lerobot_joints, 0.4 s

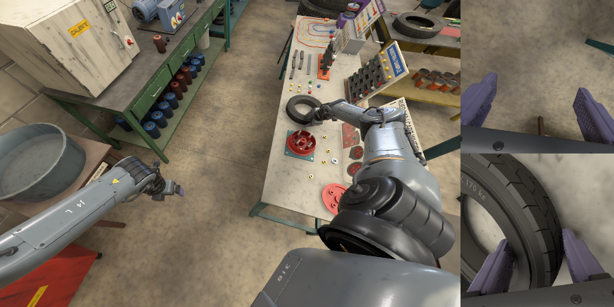R joints 12 77 -56 42 -21 10 23, 299 -877 40, 33 -37 -87, -59 65 -49, 61. L joints 103 2 -130 85 -49 17 -50, 501 17 160, 0 -4 -100, -71 -71 3, 94. Torso joints 504. Base. Camera 205 -46 818, 33 -34 -88, -72 -69 0
{"right_j1.pos": 12.2, "right_j2.pos": 76.8, "right_j3.pos": -55.8, "right_j4.pos": 42.5, "right_j5.pos": -20.5, "right_j6.pos": 9.8, "right_j7.pos": 23.3, "right_grip.pos": 64, "left_j1.pos": 103.4, "left_j2.pos": 2.2, "left_j3.pos": -130.4, "left_j4.pos": 85.2, "left_j5.pos": -48.9, "left_j6.pos": 16.7, "left_j7.pos": -50.4, "left_grip.pos": 100, "t1.pos": 503.7, "forward.pos": 0.0, "left.pos": 0.0, "turn_left.pos": 0.0}

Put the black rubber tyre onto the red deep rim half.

{"right_j1.pos": -1.8, "right_j2.pos": 95.9, "right_j3.pos": -57.7, "right_j4.pos": 72.4, "right_j5.pos": -10.0, "right_j6.pos": -0.5, "right_j7.pos": 45.2, "right_grip.pos": 54, "left_j1.pos": 103.3, "left_j2.pos": 2.1, "left_j3.pos": -130.4, "left_j4.pos": 85.0, "left_j5.pos": -48.8, "left_j6.pos": 16.7, "left_j7.pos": -50.5, "left_grip.pos": 100, "t1.pos": 504.1, "forward.pos": 0.0, "left.pos": 0.0, "turn_left.pos": 0.0}
